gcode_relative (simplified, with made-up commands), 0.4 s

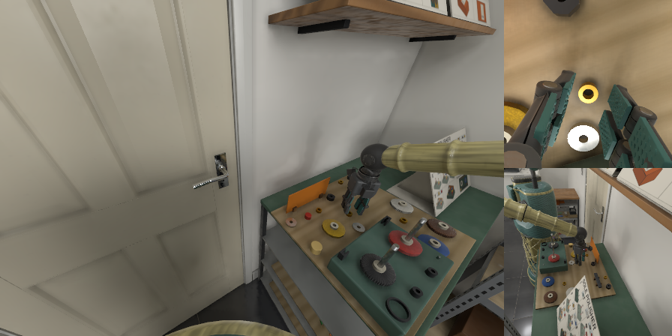R 738 -37 58, 0 0 -100, 42 -91 0, 38. Camera 125 47 561, 70 45 -56, 54 -84 0

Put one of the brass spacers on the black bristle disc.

G91 G1 X0.3 Y-0.5 Z-18.4
